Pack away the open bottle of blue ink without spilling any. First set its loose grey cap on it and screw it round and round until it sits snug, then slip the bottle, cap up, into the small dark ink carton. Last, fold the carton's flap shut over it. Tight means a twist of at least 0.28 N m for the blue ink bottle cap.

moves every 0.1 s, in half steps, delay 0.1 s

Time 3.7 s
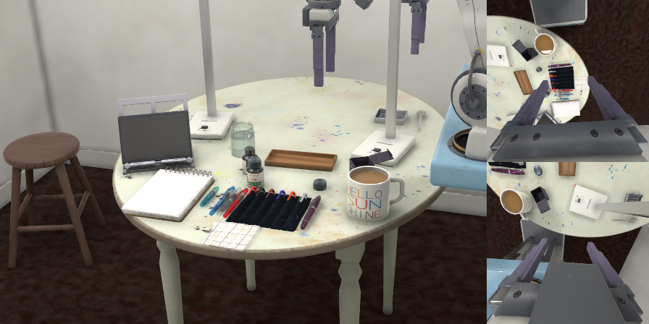C526 R592639681500600500536500593080e632537633 L530630613500600500464500407080e579539566

hold
R500502500 L500502500
R500510500e500512500 L500510500e500512500
R500524500e500524500 L500524500e500524500
R500538500e501540498 L500538500e500540500
R500550500e500550500 L500552500e500550500
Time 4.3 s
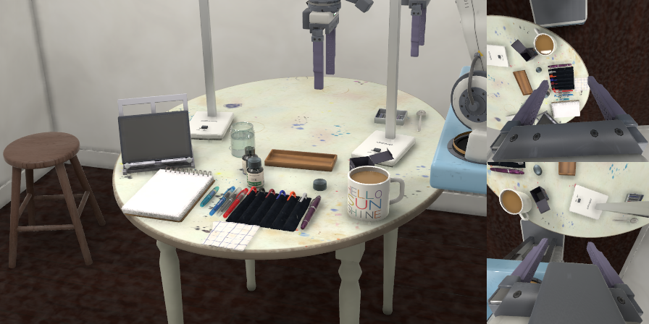C526 R592642681500600500536500593080e632539633 L530634613500600500464500407080e579542566

R500562500e498554503 L500562500e499556502
R500568500e495556507 L500568500e498558503
R500566500e497556505 L500564500e499558502
R500560500e499556502 L500560500e499558502
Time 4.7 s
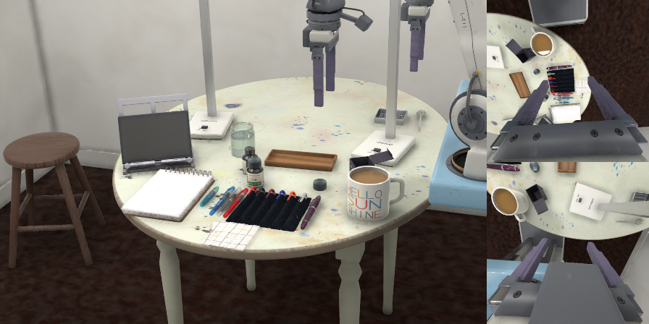C526 R592652681500600500536500593080e631548634 L530644613500600500464500407080e579551567

R500558500e500556500 L500558500e500556500
R500556500e500556500 L500558500e500556500
R500554500e501556498 L500554500e500556500
R500556500e501556498 L500554500e500556500
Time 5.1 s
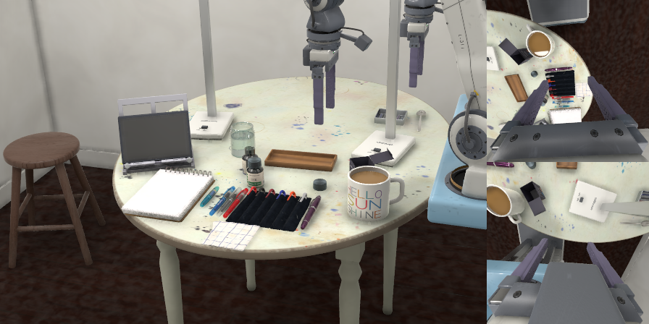C526 R592661681500600500536500593080e631557634 L530653613500600500464500407080e579560567

R500556500e500556500 L500556500e500556500
R500554500e501556498 L500554500e501556498
R500554500e501556498 L500556500e501556498
R500554500e501558498 L501554498e501556498
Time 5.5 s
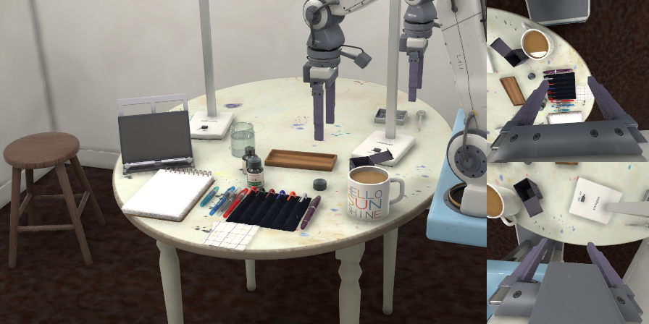C526 R592670681500600500536500593080e631566634 L530662613500600500464500407080e579569567

R500556500e500558500 L500556500e500556500
R500558500e500556500 L500556500e500556500
R501556498e500556500 L500556500e500556500
R501556498e500556500 L500556500e500556500
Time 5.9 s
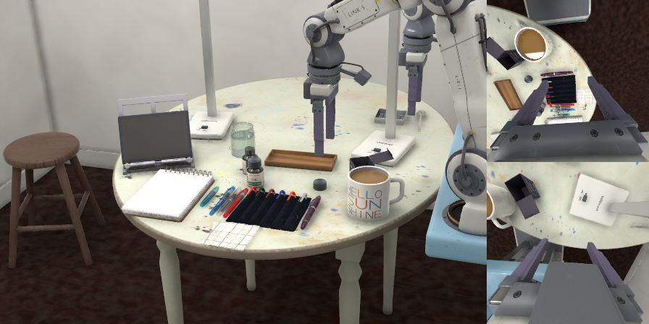C526 R592680681500600500536500593080e631575634 L530672613500600500464500407080e579578567

R500554500e501556498 L500554500e500556500
R500550500e502558497 L500550500e502556497
R500538500e506554492 L500538500e505552496
R500524500e505538493 L500524500e505536496
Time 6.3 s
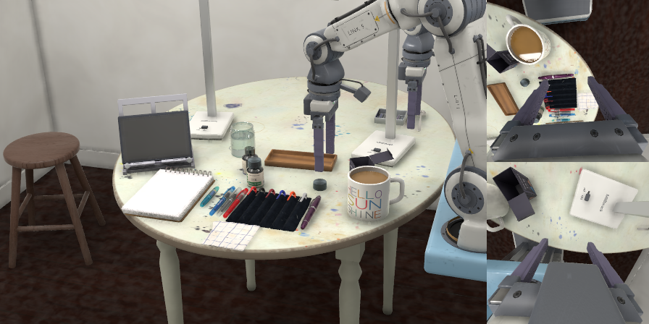C526 R592687681500600500536500593080e632584633 L530679613500600500464500407080e579586567

R500512500 L500512500
hold
hold
hold
R477502501498496506480 L499506512500484500472
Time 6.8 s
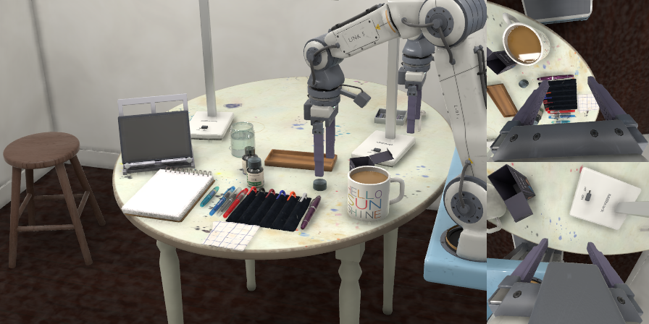C526 R592688681500600500536500593080e632587633 L530680613500600500464500407080e579589566

R449504503495490514500 L498510528500466500500
R409510504490484527500 L497520549498440499500
R378516502485478536500 L495528565497418498500
R357524497480476542500 L496536578497400498500
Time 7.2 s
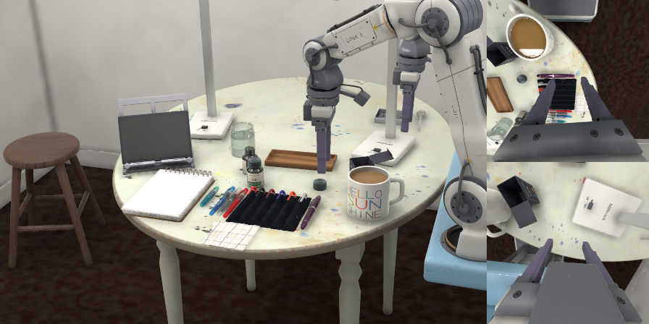C526 R583689681492600497530506595060e628586638 L529682618500600499484499401052e576590571

R348532493476474544500 L499542585497392498500
R348540490472474546500 L503546586496386499500
R349548491471472548500 L505546587496384499500
R351554495470472550500 L506546585496384502500
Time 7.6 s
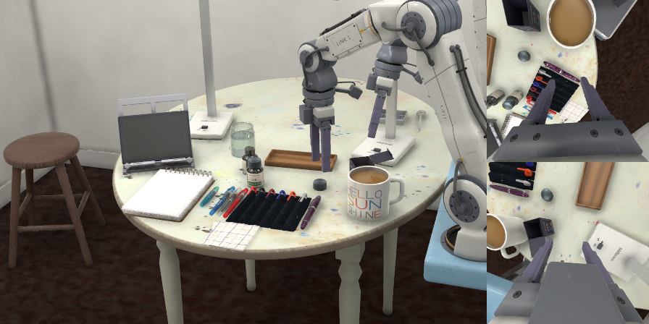C526 R560694680471594481513524596060e614588653 L529689631502600497541497409052e570596582

R353554503472472554500 L506546585496384502500
R352546515476470559500 L507546586498384503500
R353534528482466563500 L509544587498384503500
R353516541491460565500 L509544587501384506500
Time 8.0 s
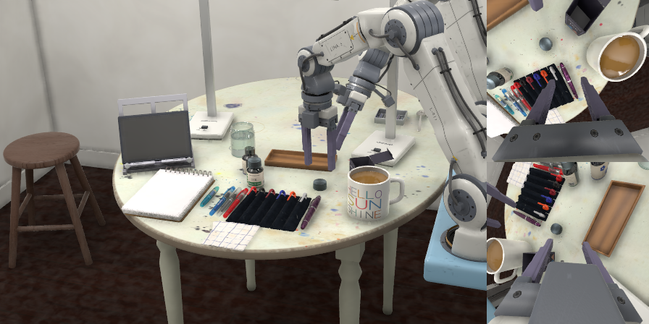C526 R536703680451578461488539591060e598599672 L530696644503600497587496451052e566603593

R355502552503456566500 L507542586501388506500
R359486557515450562500 L507542576503400507500
R365476556523448558500 L505542565504418505500
R379472546530448548500 L504540547504442505500
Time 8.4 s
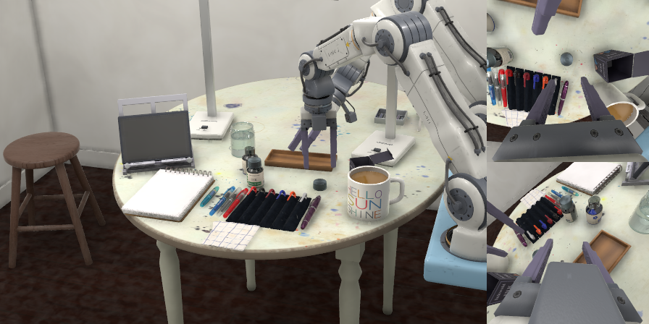C526 R514703688439560448455528585060e585614685 L532703657501600498600499508052e565610602

R394476535532456538500 L501536530503464502500
R422486520529468525500 L500526514
R445498508520480517500 L501514506502492501500
R470502501
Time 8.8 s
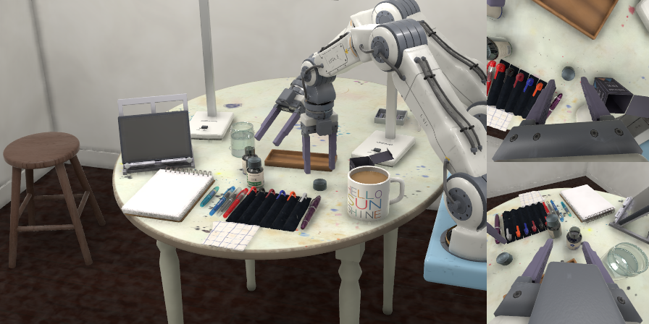C526 R497700694441557443431503573060e578623687 L532708662500600500596500528052e564613605

R484504498
hold
hold
R500500500
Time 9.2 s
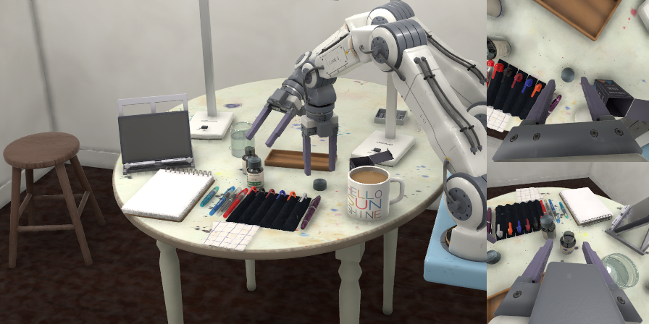C526 R495700694441557443430500572060e577624687 L532708662500600500596500529052e564613605

hold
R497506498 L500504500
R491516491 L500512500
R483530486 L499522502
R478542479 L499526502
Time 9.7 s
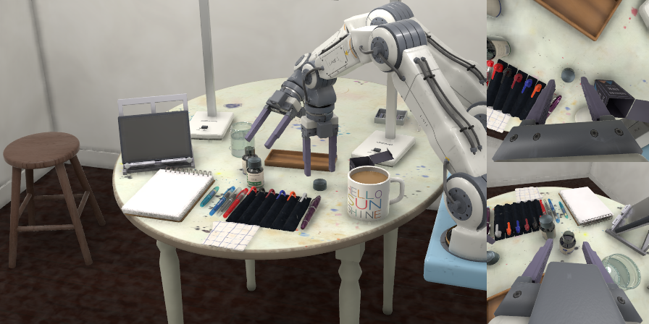C526 R493703692441557443430500572060e576625687 L532710663500600500596500529052e564613606

R473548476 L499528502
R472554473 L500528500
R472550473 L500528500
R477544477 L500528500
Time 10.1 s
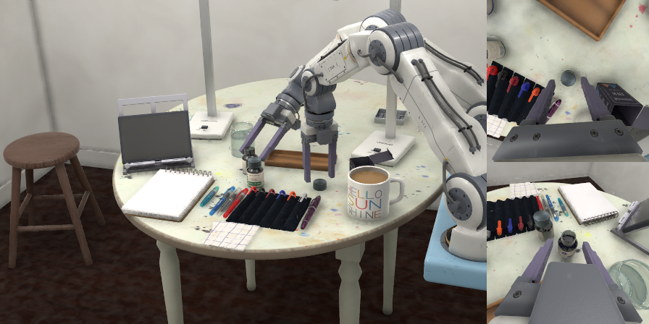C526 R489710689441557443430500572060e572630687 L532714663500600500596500529052e563615607

R483532483 L500522500
R490520490
hold
L500502500
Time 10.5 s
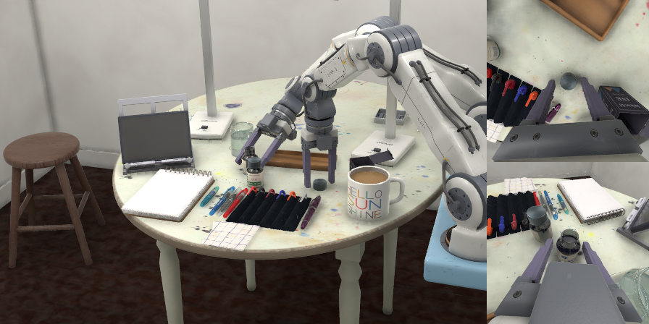C526 R487714687441557443430500572060e569633686 L532717663500600500596500529052e563616608

hold
R500500500500500500460 L500500500500500500460
R500500500500500500460 L502500501500500500460
R500500500500500500460 L502500501500500500462
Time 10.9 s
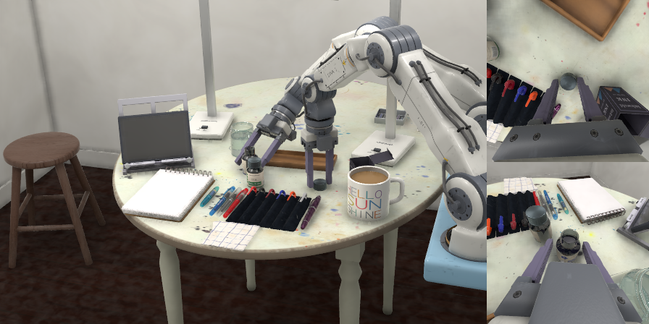C526 R487715687441557443430500572042e569633686 L532717663500600500596500529032e563616608

R500500500500500500490
R500500500500500500490 L500500500
R500500500500500500490
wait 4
R506488499 L497484500
R513476499500498500500 L495466504
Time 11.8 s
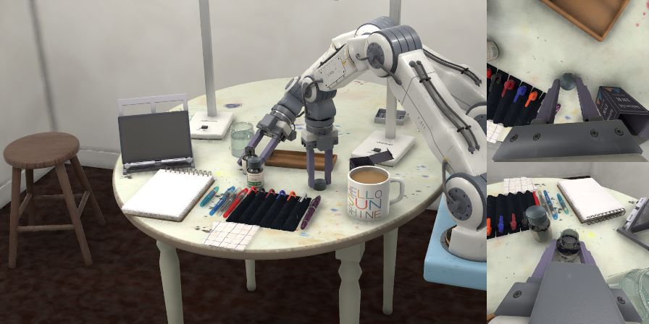C526 R487714687441557443430500572042e569633686 L532716663500600500596500529032e563616608

R532464493 L486438510500498500500
R553462488500494500500 L480416515
R575470474500492500500 L474402516
R588478462500490500500 L474400516500498500500
